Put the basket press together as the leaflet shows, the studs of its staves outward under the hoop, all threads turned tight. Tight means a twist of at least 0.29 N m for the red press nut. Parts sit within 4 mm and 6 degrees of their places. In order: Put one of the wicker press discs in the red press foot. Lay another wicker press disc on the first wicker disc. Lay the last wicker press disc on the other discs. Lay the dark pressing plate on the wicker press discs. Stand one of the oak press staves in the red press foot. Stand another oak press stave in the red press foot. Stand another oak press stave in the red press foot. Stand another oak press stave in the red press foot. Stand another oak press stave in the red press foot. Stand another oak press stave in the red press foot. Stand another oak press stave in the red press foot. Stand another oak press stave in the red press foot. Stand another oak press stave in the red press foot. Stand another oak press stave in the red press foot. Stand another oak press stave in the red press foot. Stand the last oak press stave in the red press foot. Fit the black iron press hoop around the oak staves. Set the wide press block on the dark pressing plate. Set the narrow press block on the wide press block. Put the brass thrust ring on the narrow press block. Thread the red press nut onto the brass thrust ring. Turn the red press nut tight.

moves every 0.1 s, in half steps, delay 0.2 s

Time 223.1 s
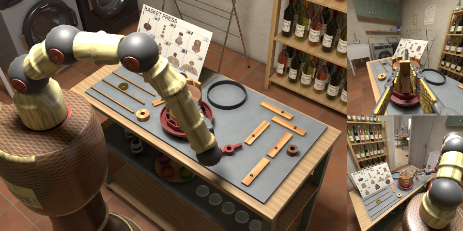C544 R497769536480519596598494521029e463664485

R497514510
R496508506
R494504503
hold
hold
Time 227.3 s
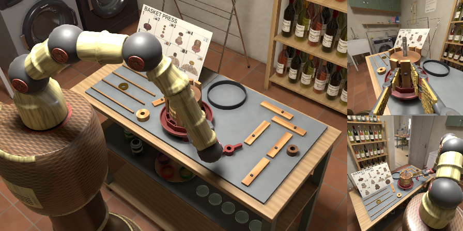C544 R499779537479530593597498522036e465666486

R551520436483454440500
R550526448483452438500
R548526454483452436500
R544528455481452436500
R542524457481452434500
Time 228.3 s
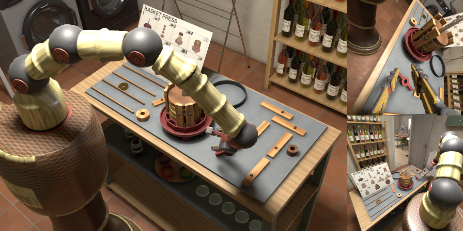C544 R522791511478580556515446583039e465662491

R542518457481452434500
R544518455481452434500
R548518454483452436500
R550520452483454438500
R552522450485458443500
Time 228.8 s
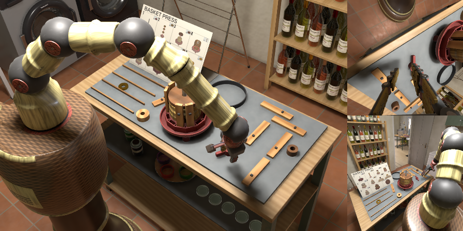C544 R534796500507592540453468582039e460656491

R550524450486464451500
R544528457491476463500
R535530469494486477500
R520524482497494490500
R509514493
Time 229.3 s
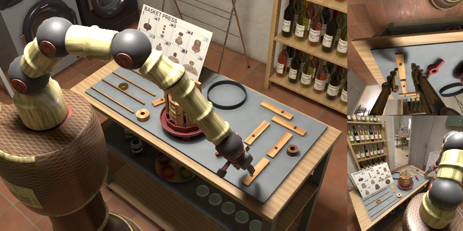C544 R547804489530589536426498567039e459664486

R498506500
hold
hold
hold
hold
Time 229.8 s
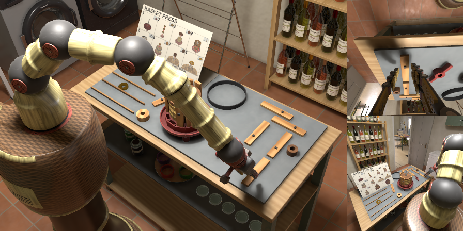C544 R548806488531588535425500566039e460667485

hold
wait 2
R496514500
R496534498502500498500
R496540500
R498528498500502498481
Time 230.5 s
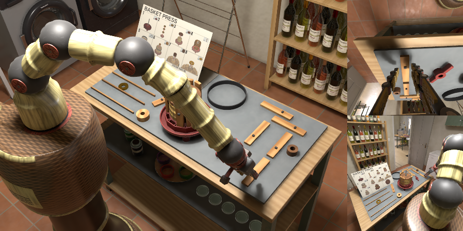C544 R548810488531588535425500566039e460670485

R500512500
R494504502
Re515504493
hold
hold
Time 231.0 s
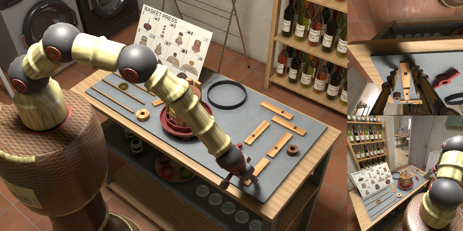C544 R548814488532588535426500567037e461673485

hold
hold
hold
hold
R498468498
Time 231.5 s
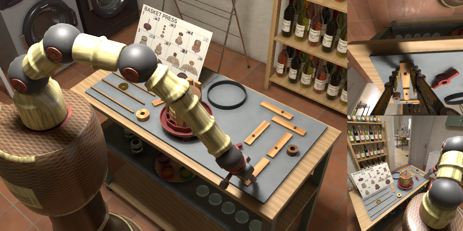C544 R548814488532588535426500567029e462673484

R496436502500500502500
R489414517501510516500
R473418538501520534500
R463428555502530548500
R457436563501534556500
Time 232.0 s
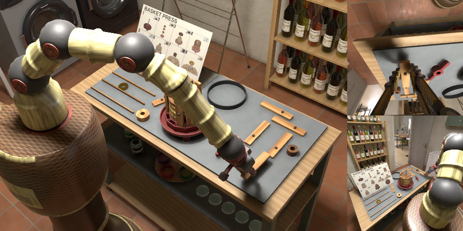C544 R546801491525591534431492572029e460661488

R453444564501538564500
R453444564502542568500
R453446562502546572500
R455450561502546572500
R457454555502546572500
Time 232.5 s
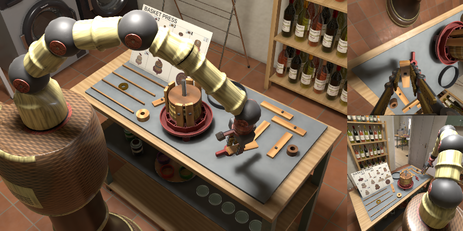C544 R535787508485593533472464589029e465656498

R459456555504546573500
R462454553504546573500
R462452553504546573500
R461450555504546573500
R459450559504546573500
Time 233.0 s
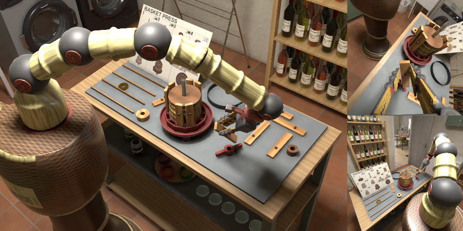C544 R526776522449571548532463588029e473670501

R457450565504544571500
R454454567503540564500
R453476562502528544500
R456496553502514522500
R465506535501506508500
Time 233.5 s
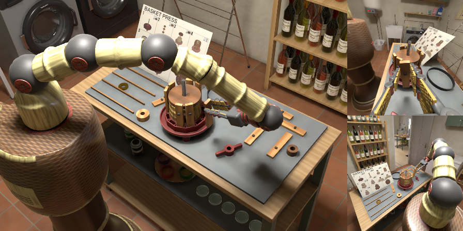C544 R516767537439539569572491569029e475676501

R480502518
R492500505
hold
hold
hold
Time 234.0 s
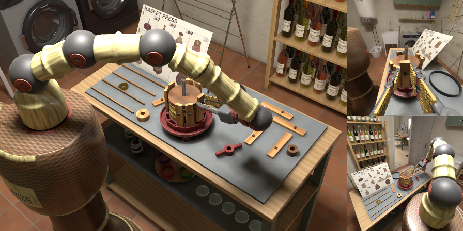C544 R512768543439536571574494567029e474674503

hold
hold
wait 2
R493506507502500500500
R491514513502498502500
R489518513
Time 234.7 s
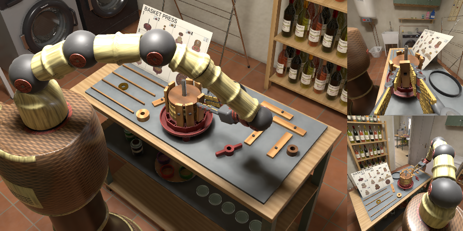C544 R512768543439536571574493567029e474674503

R493514507500500500500
R494508503
R494502502
hold
hold
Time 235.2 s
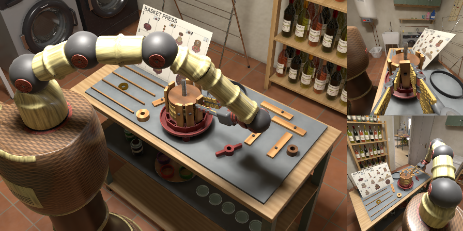C544 R510773545439535571574494567029e475677504

hold
R496500500
R496500502
R496500502
hold
hold
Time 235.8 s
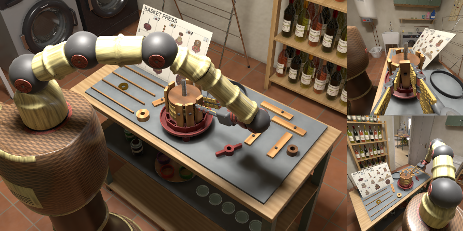C544 R510773545439535571574494567029e475677504

hold
R496498500
R494496498
R495496494
R495498490
R495498488
hold
R496498498498500500500
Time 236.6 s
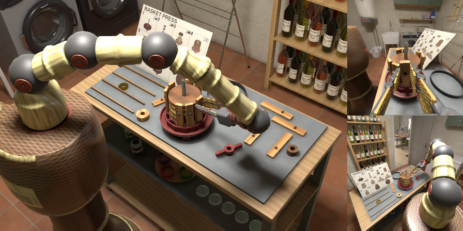C544 R510773544439535571574493567029e475678503

R496500502494500500500
R494502505492500497500
R493500507490498497500
R493500509490498497500
R493502509492500499500
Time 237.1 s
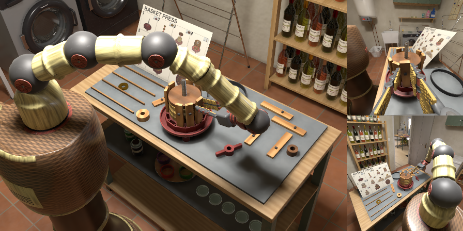C544 R510774544440538570574494567029e475675504

R493504507494500500500
R493506507494500500500
R493506509494500498500
R495506508494500498500
R496504506
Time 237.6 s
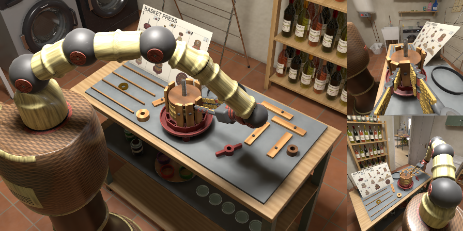C544 R509776547440544567574498568029e474673507

R496506504498500500500
R496508502
R498510500
R498506500
hold
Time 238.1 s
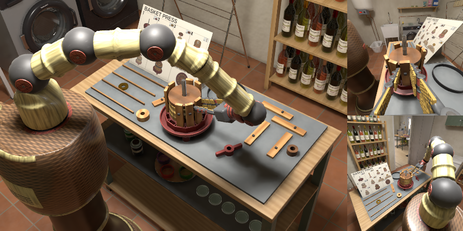C544 R509778548440546566574499568029e474674508

hold
R496496500500500498510
R496496500500500498507
hold
hold
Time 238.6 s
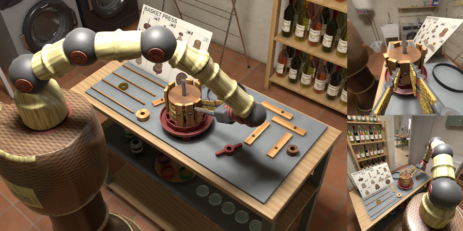C544 R509779548440546565574499568029e474674508

hold
hold
hold
hold
R516486479500500500503
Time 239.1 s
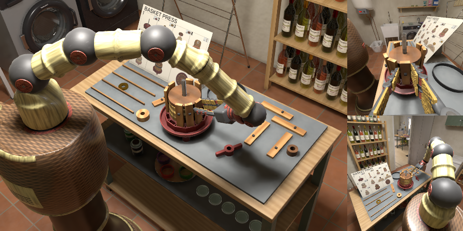C544 R509779548440546566574499568036e474674508

R535480461500496496500
R554490456500482474500
R557508469500466452500
R557524485501456438500
R553532494501452434500
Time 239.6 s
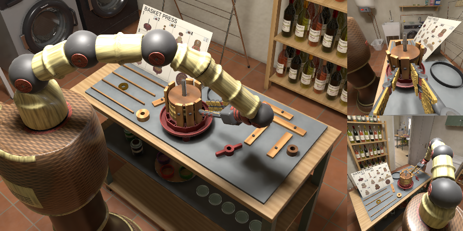C544 R517778541441552561568491573036e475676507

R546534498499452434500
R542532497499452434500
R539530495500452432500
R539526495500452432500
R539522495500452432500
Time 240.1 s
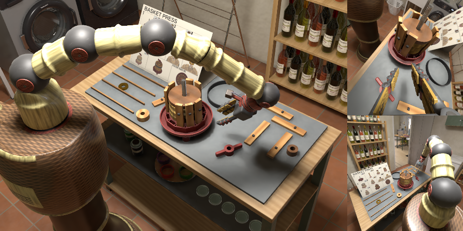C544 R530787540458581540520465592039e473668514

R539524495499452434500
R541522493499452434500
R543522493501454434500
R545522496501456436500
R545524496501460442500
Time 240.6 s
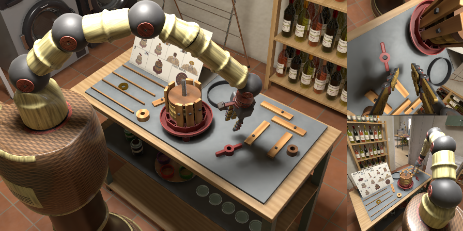C544 R541794539496595531461470587039e466657516

R543522495500464450500e499522492
R540524497502470456500e507530491
R532530499501480468500
R526534498500488480500
R516524499
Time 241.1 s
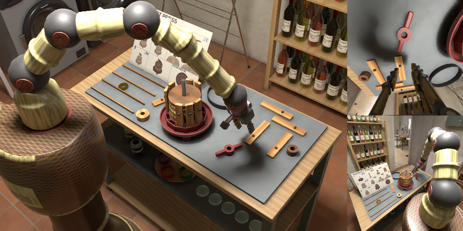C544 R553800538527590535427495569039e465661514

R506514500
R498506500
R496500500
hold
hold
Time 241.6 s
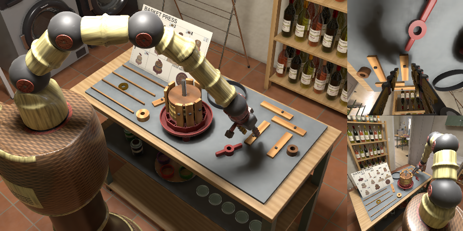C544 R556806538531588536425499566039e466666514

hold
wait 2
R496516498500500498500
R498534496
R496542496
R500526498
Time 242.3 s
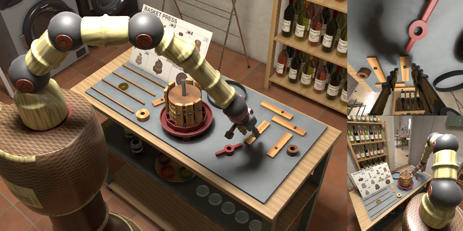C544 R556810538531588536425499566039e467669514

R496512500
hold
hold
R496498500500502500481
hold
